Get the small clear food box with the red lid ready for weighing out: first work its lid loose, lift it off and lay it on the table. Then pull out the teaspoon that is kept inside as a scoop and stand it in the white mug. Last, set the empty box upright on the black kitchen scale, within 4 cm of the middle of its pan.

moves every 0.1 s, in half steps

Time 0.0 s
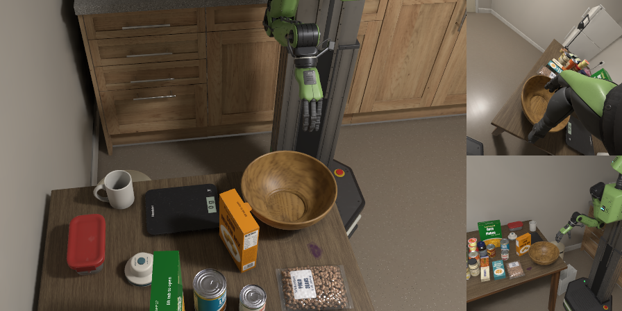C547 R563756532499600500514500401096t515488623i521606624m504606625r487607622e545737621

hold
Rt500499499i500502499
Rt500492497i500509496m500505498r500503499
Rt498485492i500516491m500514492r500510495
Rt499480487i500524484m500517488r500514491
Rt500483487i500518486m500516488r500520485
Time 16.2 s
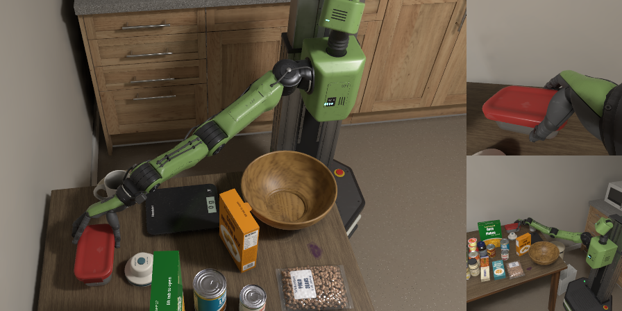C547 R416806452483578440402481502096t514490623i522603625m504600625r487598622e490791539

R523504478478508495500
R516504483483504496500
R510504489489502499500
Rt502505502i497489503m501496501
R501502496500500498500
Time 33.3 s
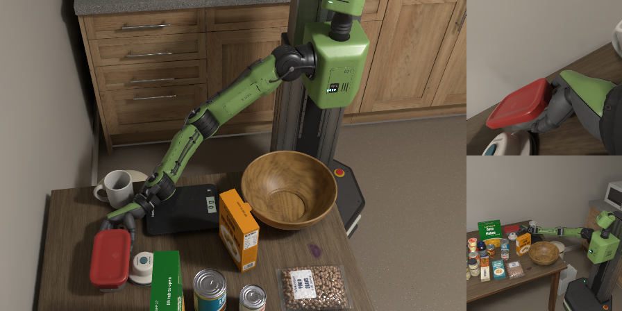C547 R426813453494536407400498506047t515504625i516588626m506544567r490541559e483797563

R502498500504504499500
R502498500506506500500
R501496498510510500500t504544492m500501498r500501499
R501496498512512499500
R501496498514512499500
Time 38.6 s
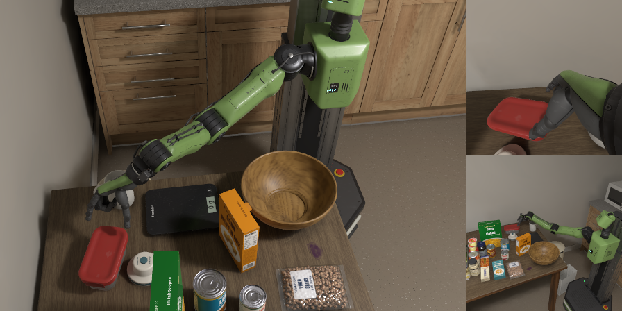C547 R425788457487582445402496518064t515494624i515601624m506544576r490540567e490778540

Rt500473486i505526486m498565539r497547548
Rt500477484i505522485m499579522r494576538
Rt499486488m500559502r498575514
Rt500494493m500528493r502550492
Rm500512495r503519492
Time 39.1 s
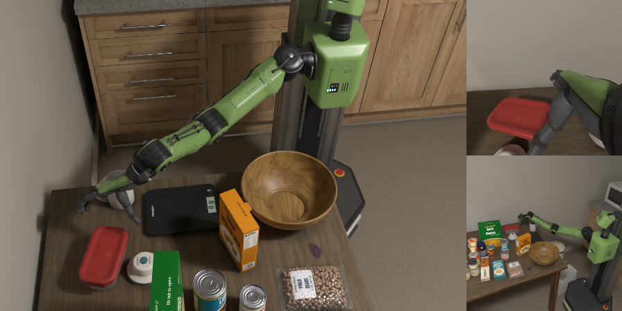C547 R425788457487582445402496518096t514464607i521629607m504625610r487624609e490778540

Rm500506497r501511494
Rt501507506i500492507m500494507r500492507
Rt500512510i500488510m500489510r500490509
Rm500488509r500487509
Rt500509506i500488508m500488507r500494504
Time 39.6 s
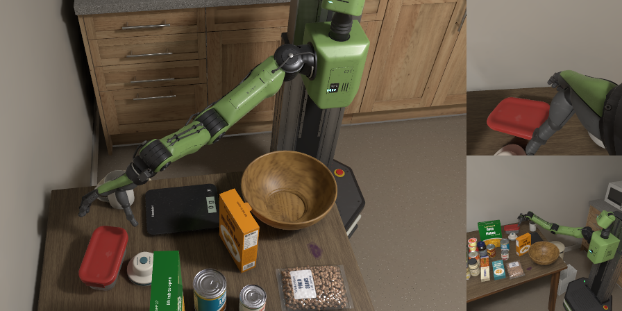C547 R425788457487582445402496518096t515473615i521619615m504620618r488618615e490778540

Rt500506503i500496503m500494503r500494503
Rt500504502i500496503m500495503
Rt500504502i500497502r500497502
Rt500502502i500499500m500501500
Rt500504501i500492503m500496502
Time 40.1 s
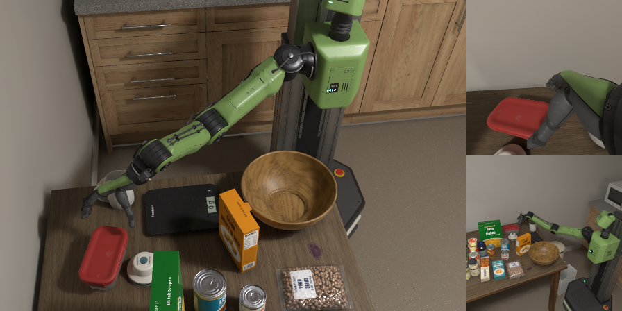C547 R425788457487582445402496518096t515481619i521612620m504613622r488612619e490778540

Rt500495498i500499501m500499501
Rt500503501i500501499m500499500
Rt500517505i500496501m500497500
R499504496t500503501i500501500m500501500
R498514490496500499500
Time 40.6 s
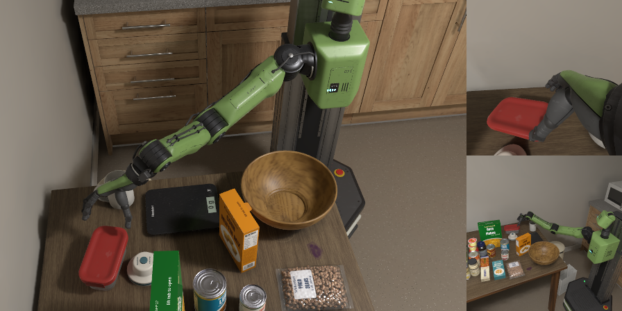C547 R425789457487582445402497518096t515489622i521610622m504610623r488612619e490778540

R498522484494500500500
R498526482494498501500
R498528482494498501500
R498526482494498500500
R496526483494498500500
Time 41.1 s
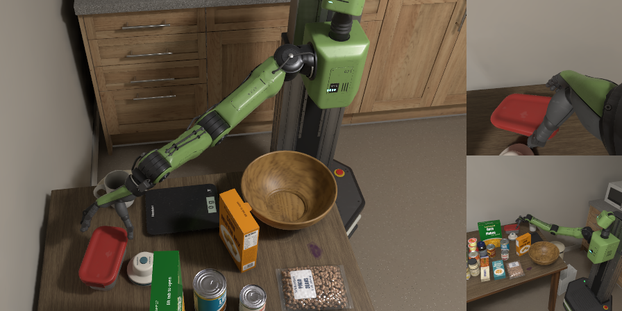C547 R424796452488579440401498517096t515483620i521612621m504612623r488612619e492780539

R496524483494498500500
R496524483494496500500
R498520482494496500500
R499518486496496499500
R499514488498496499500
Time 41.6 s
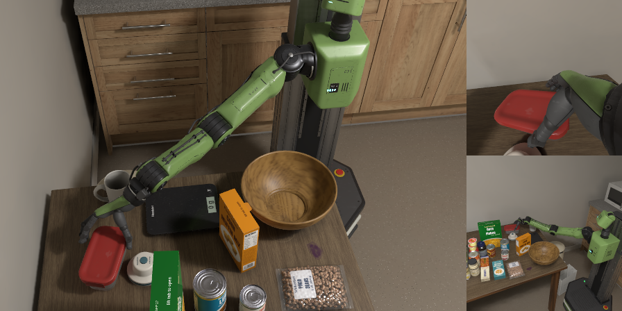C547 R423801448490576436401499514096t515483620i521612621m504612623r488612619e493779537

R498510492498498499500
hold
hold
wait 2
Rt500502502i500495503m500495502r500496502
Rt500510504i500487504m500487502r500488503
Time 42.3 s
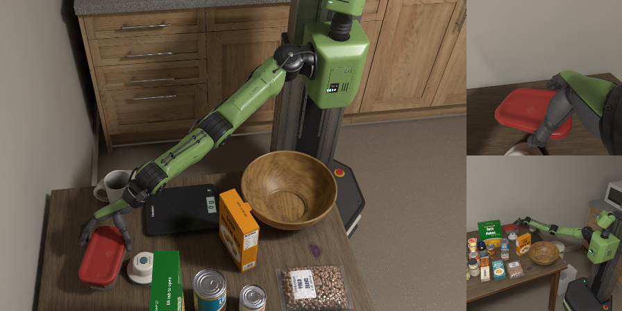C547 R423802447491575435401500513096t515483620i521611622m504611623r488611619e494778536

Rt500511504i500486504m500488502
Rt500511503i500489502m500490501r500490501
Rt500495498i500499500m500494500r500494500
Rt500498499i500496501m500498500r500494500
Rt500505501i500494502m500498501
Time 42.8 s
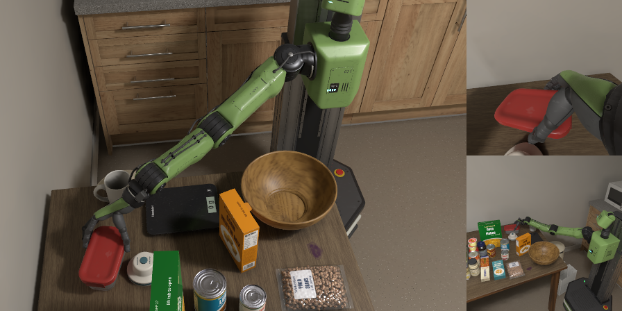C547 R423802447491576435401500513096t515487622i521600625m504599625r488598621e494778536

Rt500515503i500491502m500498501r500497500
hold
Ri500491501m500496500r500497500
Rt500510502i500489501
Rt500509502m500495500
Rr500496501
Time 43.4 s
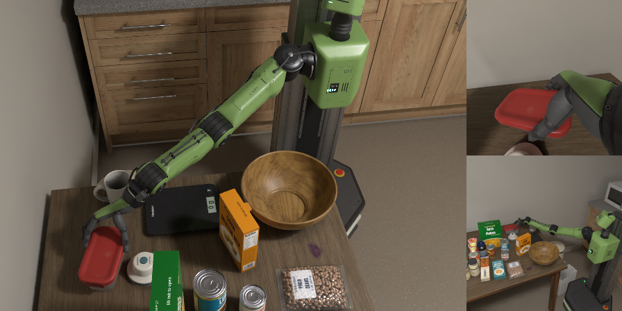C547 R423802447491575435401500513094t516490623i521599625m504599625r488594621e494778536

R502498500
R502488500
R500478500
R500466500500498500500t499511502i499491501r500499500
R500462500
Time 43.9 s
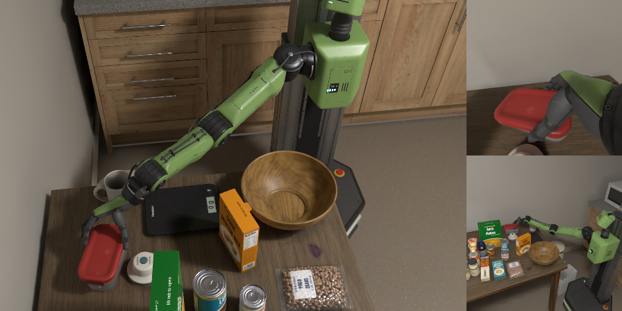C547 R423798447492575435401500513094t515489623i521598625m504599625r487594622e494776535

R500460500500498500500
R500462500500498500500
R500474502
hold
hold
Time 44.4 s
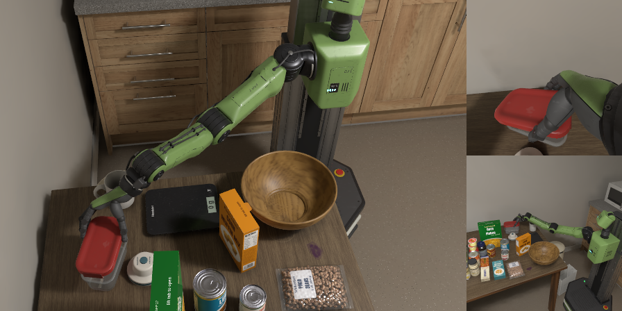C547 R423791447493576435401500511094t515490623i521598625m504599625r487594622e493773535

hold
R500498498495498512500
R500496498491498523500
R508498500487494532500
R522500505483488537500
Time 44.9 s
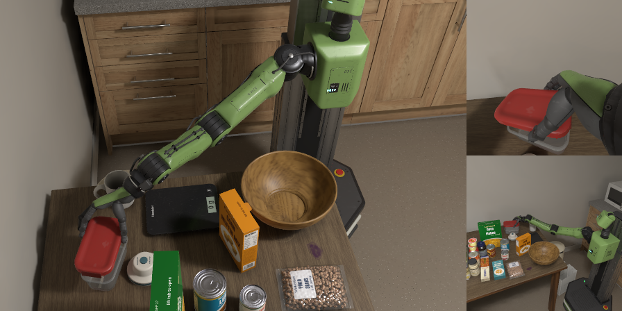C547 R423790447486572432401490510094t515490623i521598625m504599625r487594622e491782540

R534508514483482539500
R540514521486476534500t498511502i500491502r501498500
R543516524489470530500
R548516527494466526500
R556518525497460521500
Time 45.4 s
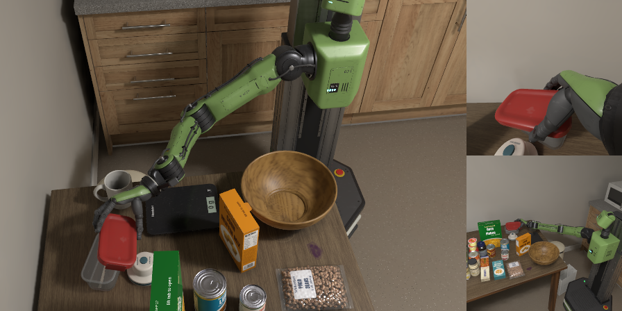C547 R433792452482555419410457491094t514490623i521599625m504599625r488594621e478789565

R561516520502454516500
R567512512507450511500
R571508505511450503500
R572504498516450500500
R569500495520452497500
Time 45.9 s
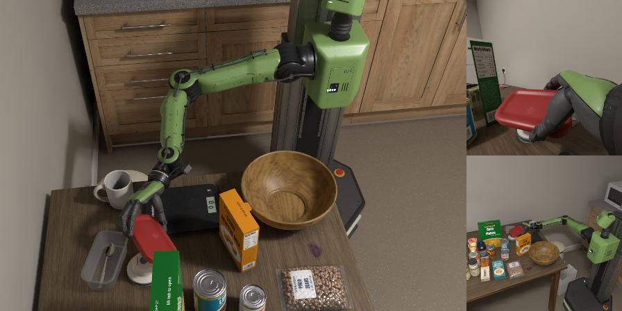C547 R452795455513560421426453451094t514490623i521599625m504599625r488594621e469767577

R564496492526456496500
R559496489532460494500
R556502486540464494500
R553508482544472495500t501511502m500496500r500497500
R554518476545480497500
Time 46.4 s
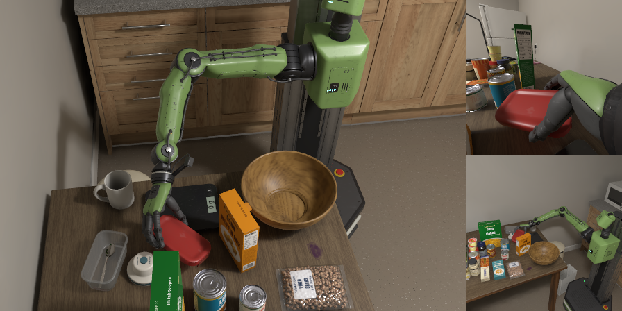C547 R469797453540578452447477418094t514490623i521599625m504599625r488594621e475738562

R553526474543486499500
R544526479533492500500
R532520486523496500500
R515512494
hold
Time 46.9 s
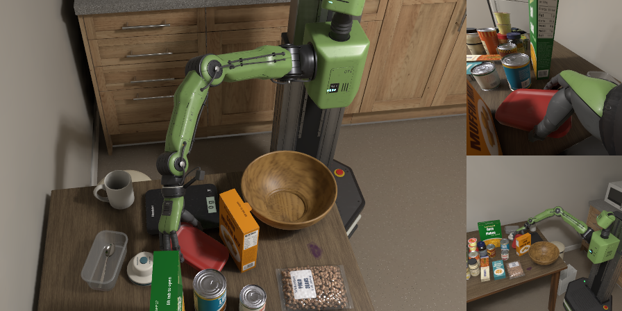C547 R479803449543588478454500411094t516490623i521599625m504599625r488594621e488731546

R500498500500500500500t498511502
hold
hold
R500500500
R500510500e500512500
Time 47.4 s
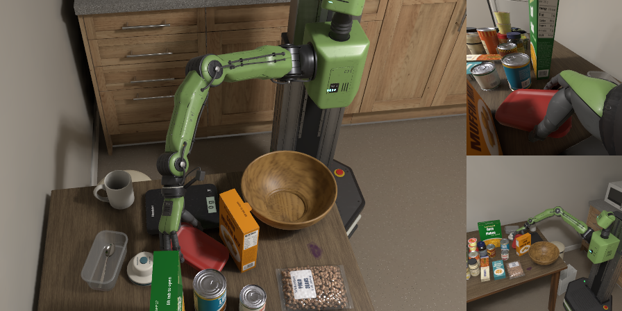C547 R479803449543588478454500411094t515490623i521599625m504599625r488594621e488731546

R500526500e500528500
R500540500e500540500
R500544500e500542500
R500536500e500540500
R500522500e500526500
